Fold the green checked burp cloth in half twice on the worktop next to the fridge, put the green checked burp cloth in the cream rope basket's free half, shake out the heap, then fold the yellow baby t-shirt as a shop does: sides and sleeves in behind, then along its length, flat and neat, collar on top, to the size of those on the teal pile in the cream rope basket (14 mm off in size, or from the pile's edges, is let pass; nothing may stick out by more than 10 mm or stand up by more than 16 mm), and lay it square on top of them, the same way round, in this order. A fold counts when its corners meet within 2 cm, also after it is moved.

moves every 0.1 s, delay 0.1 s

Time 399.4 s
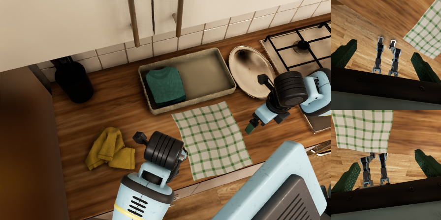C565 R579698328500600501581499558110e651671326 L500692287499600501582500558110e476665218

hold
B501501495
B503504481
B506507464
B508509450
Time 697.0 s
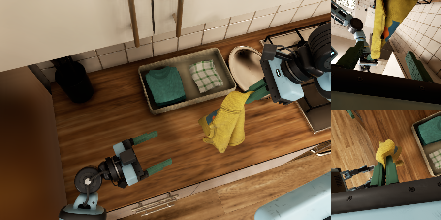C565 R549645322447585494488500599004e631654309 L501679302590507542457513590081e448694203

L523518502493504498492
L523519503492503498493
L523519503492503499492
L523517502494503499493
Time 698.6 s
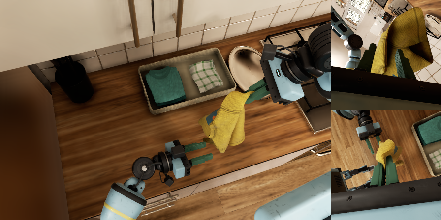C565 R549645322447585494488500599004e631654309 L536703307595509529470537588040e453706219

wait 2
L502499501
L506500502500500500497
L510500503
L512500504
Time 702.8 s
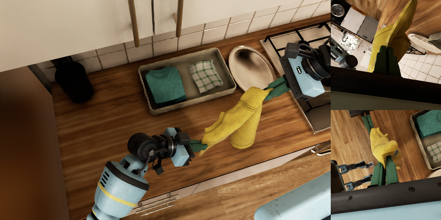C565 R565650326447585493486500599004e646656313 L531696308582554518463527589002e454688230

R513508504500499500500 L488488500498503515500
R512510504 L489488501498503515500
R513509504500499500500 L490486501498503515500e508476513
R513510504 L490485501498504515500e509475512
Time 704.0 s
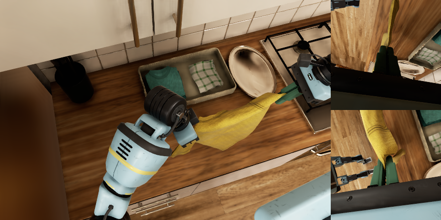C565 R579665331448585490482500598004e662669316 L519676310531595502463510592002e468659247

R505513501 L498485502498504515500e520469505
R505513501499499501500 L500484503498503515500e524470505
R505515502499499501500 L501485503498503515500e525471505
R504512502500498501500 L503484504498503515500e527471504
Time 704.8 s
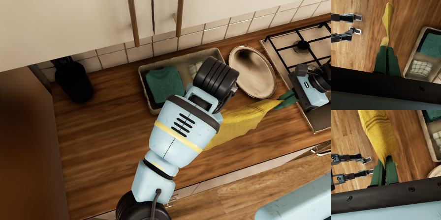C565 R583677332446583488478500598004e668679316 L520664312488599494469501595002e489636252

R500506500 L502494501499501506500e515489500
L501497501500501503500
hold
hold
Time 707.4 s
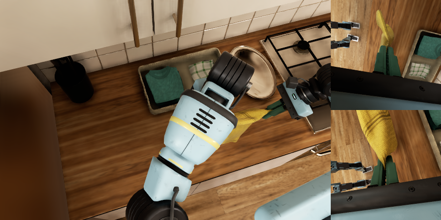C565 R577691330435575484477500597004e673692314 L521661313480598494471500596002e496630252

R486521496498499508500
R485520496498499507500
R484519495499499507500
R484519494499499507500
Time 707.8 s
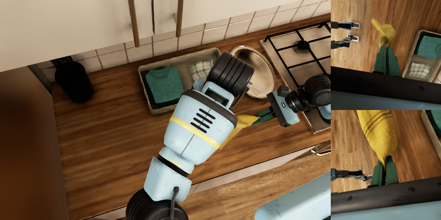C565 R571701329427566482476500597004e674702312 L521661313480598494471500596002e496631252

R484518494498500507500
R482518495498500507500
R481517495498499507500
R480516494498499507500
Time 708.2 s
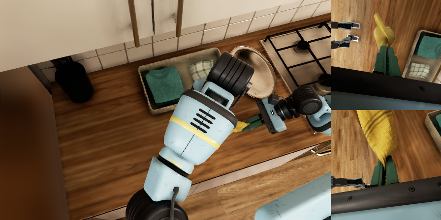C565 R565708326421559481476500597004e672711310 L521661313480598494471500596002e496631252

R481514494499499506500
R483511495499500505500
R488508496499500504500
R492506497499500503540
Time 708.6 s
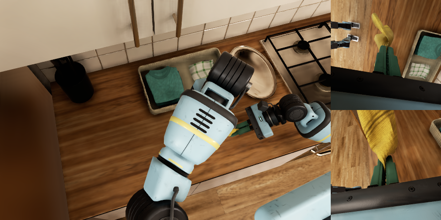C565 R556715324416549478475500597004e668718308 L521661313480598494471500596002e496631252

R500501500500500501540
R507498502500500500537
R507498502
R504499501500500500515
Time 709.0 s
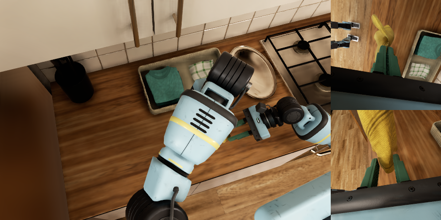C565 R554716323415547478475500597029e668720308 L521661313480598494471500596002e496631252

R506499502500499501500
R512498504499499502512
R519495505499500504500e517500496
R522491506499500505512
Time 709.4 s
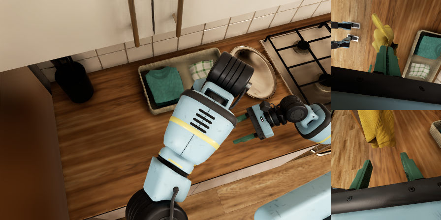C565 R558715325414546477474500597063e670720307 L521661313480598494471500596002e496631252

R520489506499500504500
R517487505499500504508
R513485504499500505500
R510484503498500505505
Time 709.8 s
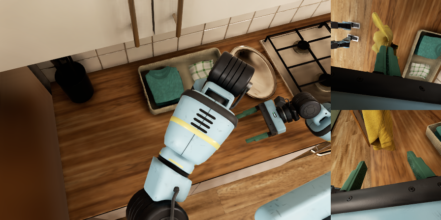C565 R567711327411540477475500597083e678720305 L521661313480598494471500596002e496631252

R508483502498500504500
R505482502499500504500
R503485501500500503500
R501489500500500502500
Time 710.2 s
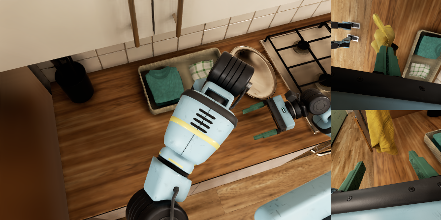C565 R571704328409534476475500597088e680719304 L521661313480598494471500596002e496631252

R500494500
hold
hold
hold
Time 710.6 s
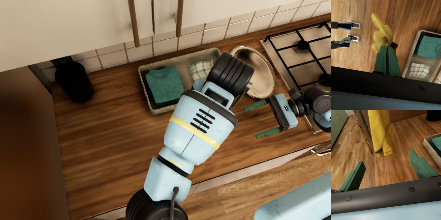C565 R571700328408531476475500597088e680719305 L521661313480598494471500596002e496631252

hold
hold
hold
hold
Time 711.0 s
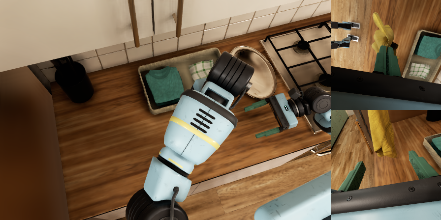C565 R571700328408531476475500597088e680719305 L521661313480598494471500596002e496631252

hold
hold
hold
hold
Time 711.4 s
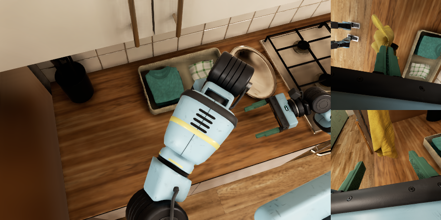C565 R571700328408531476475500597088e680719305 L521661313480598494471500596002e496631252

hold
hold
hold
hold
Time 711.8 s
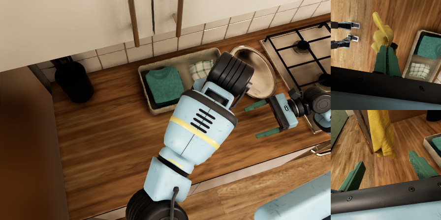C565 R571700328408531476475500597088e680719305 L521661313480598494471500596002e496631252

hold
hold
hold
hold
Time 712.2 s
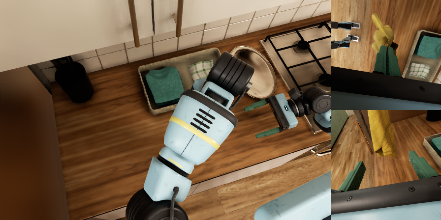C565 R571700328408531476475500597088e680719305 L521661313480598494471500596002e496631252

hold
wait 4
L500500500500504500500e501496497
R499500500499500501500 L500500500500508500500e501494495
R498500499 L500499500500512500500
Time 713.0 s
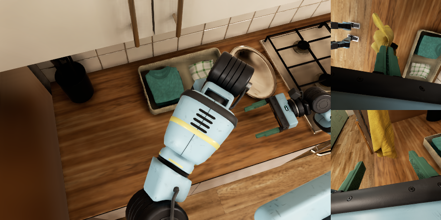C565 R571700328408531476475500597088e680719305 L521661313480598494473500596002e496630252

R498501499500500501497 L500500500500515500500
R497501499500500501497 L500499500500517500500
R497501499 L500499500500517500500
R498501499 L500499500500517499500
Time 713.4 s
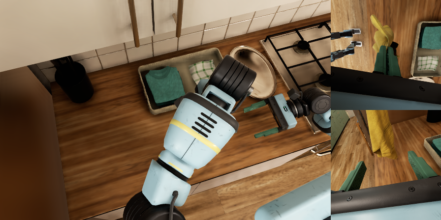C565 R570700328408530476475500597085e679720304 L521661313479598499494500600002e494630250

R498501499 L500500500500517499500e494500495
R497501499500500501500 L500500500500517500500
R497500499499500501497 L500499500500517500500
R498500500 L500499500500516500500
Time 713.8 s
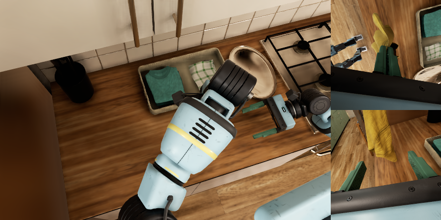C565 R569701328407529476475500597085e678720304 L521661313479598504520500598002e492630249

R498501500500500501500 L500500500500516500500
R497501499 L500500500500517500500
R497501499500500501497 L500499500500517500500
R498500499 L500499500500516500500
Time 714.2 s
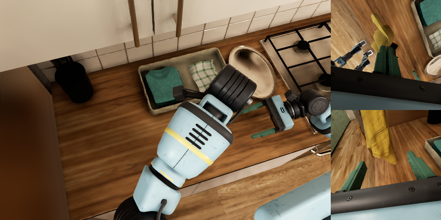C565 R568701327407528476475500597082e678721304 L521661313481598509544500590002e489631248

R498501499 L500500500500517499500
R498501499 L500500500500517499500
R497501499499500501497 L500499500500517500500
R497501499 L500499500500517500500e495501496
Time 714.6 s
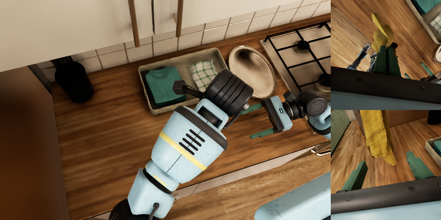C565 R567701327407527476475500597079e677722304 L521660313485598514565500576002e486633247

R498501500 L500499500500516500500
R498501499 L500499500501516500500
R498501499500500501497 L500500500500517500500
R497501499 L500500500500517500500
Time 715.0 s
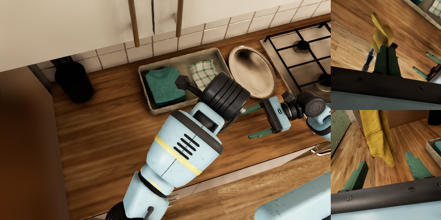C565 R566702327407526475475501597076e676722304 L521660313488598518582500557002e484634246

R497501500500500501500 L500500500500516500500
R498501499 L500500500500516500500
R498501499500500501497 L500500500500517500500
R498501499 L500499500500515500500
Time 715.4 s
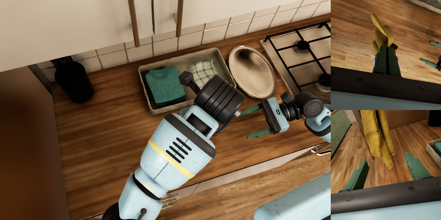C565 R565702326406525475475500597073e675723304 L521660313493598520594500534002e481636246

R498501500 L500500500500513499500
L500500500500510499500
R499501500 L500500500500507500500
hold
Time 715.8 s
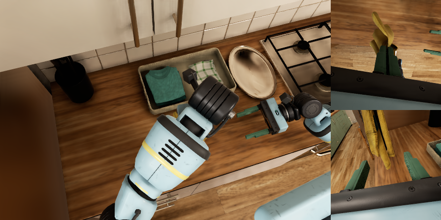C565 R564702326406524475475500597070e675724304 L521660313497598521599499515002e479638245

hold
hold
hold
hold
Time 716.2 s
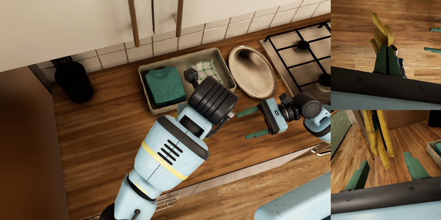C565 R564703326406524475475500597070e675724304 L521660313498598521599500512002e479639246

hold
hold
hold
hold
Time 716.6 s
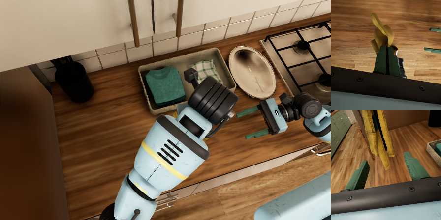C565 R564703326406524475475500597070e675724304 L521660313498598521599500512002e479639246

hold
hold
hold
hold
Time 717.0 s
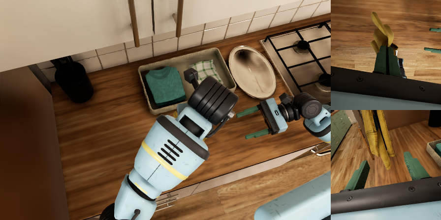C565 R564703326406524475475500597070e675724304 L521660313498598521599500512002e479639246

hold
hold
R494498496500499500496
R488496493500499500492
R482494490500499500494e489495505
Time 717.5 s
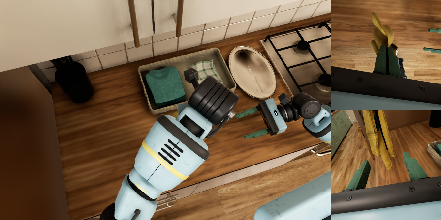C565 R562702325406524475474500597062e674724304 L521660313498598521599500512002e479639246

R479493487500498500492e486494507
R477493486500498500500
R477494487500498500494
R477491487500498500500
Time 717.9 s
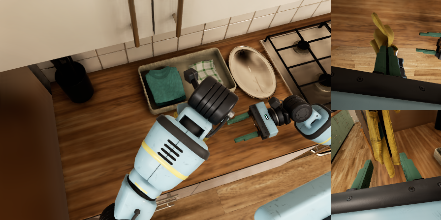C565 R553699320407524472471500596049e668722306 L521660313498598521599500512002e479639246

R477493487500498500496
R479494487500498500500
R482495490
R487496492500499500500
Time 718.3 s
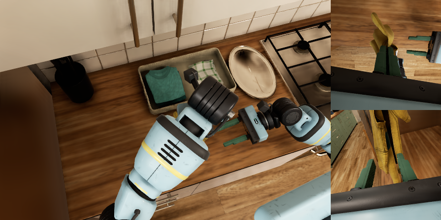C565 R543696314408524469468500595044e659721309 L521660313498598521599500512002e479639246

R491497495
R496498498
R499499499500500500497
hold
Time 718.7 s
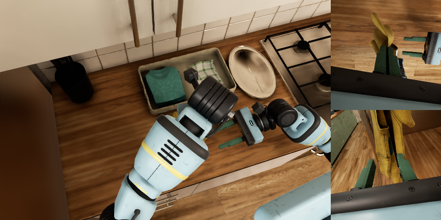C565 R540695312408524469468500595044e655720309 L521660313498598521599500512002e479639246

hold
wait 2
R496501498
R492502497500500500495
R488502496
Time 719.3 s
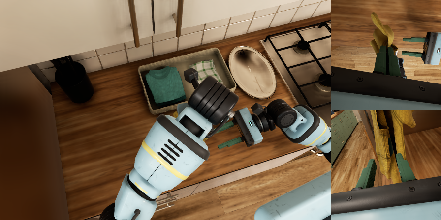C565 R539695311408524469468500595040e655720309 L521660313498598521599500512002e479639246

R486503495
R485504495
R485504495501500501497
R486503496e491498500
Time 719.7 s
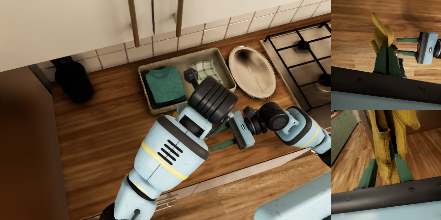C565 R533697310408524469468500595033e650720309 L521660313498598521599500512002e479639246

R488503496500500500500
R491502498
R494503498
hold
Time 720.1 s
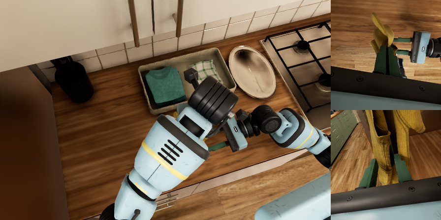C565 R528698308408524469468500595033e646719309 L521660313498598521599500512002e479638245

hold
R500500500
hold
R500500500500500500492
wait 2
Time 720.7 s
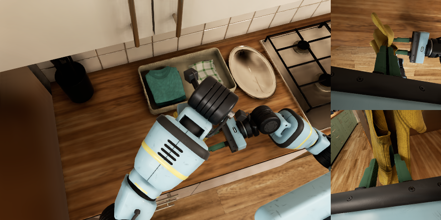C565 R527698308408524469468500595031e646720309 L521660313498598521599500512002e479638245

R500500500500500500492
hold
R500500500500500500492
hold
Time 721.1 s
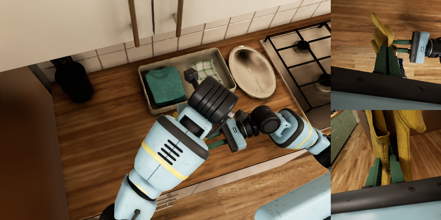C565 R527698308408524469468500595017e646720309 L521660313498598521599500512002e479638245

R500500500500500500497
hold
R500500500500500500497
hold
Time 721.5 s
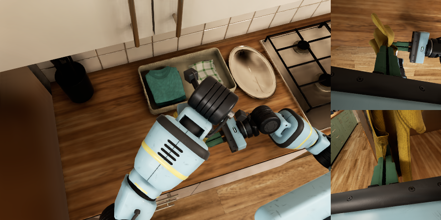C565 R527698308408524469468500595003e646720309 L521660313498598521599500512002e479638245

hold
hold
hold
hold
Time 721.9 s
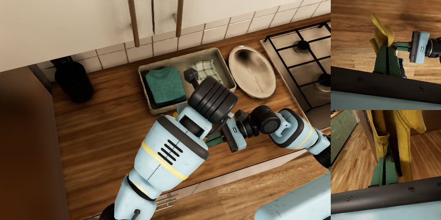C565 R527698308408524469468500595003e646720309 L521660313498598521599500512002e479638245

hold
hold
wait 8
R502500501500500498500 L499500500499497500500
R505499502501500495500 L499500499499494500500
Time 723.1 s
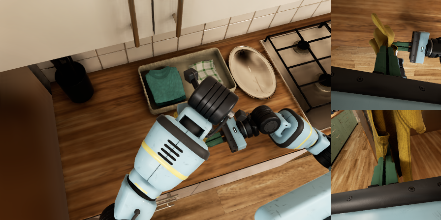C565 R527698308408524469468500595003e646720309 L521660313498598521599500512002e479638245

R508497503502500493500 L499501499499491499500
R510496503503500492500 L499501498499488499500e503494498
R510496503503500491500 L498501498498487499500
R510495503503501491500 L498500498499487500500
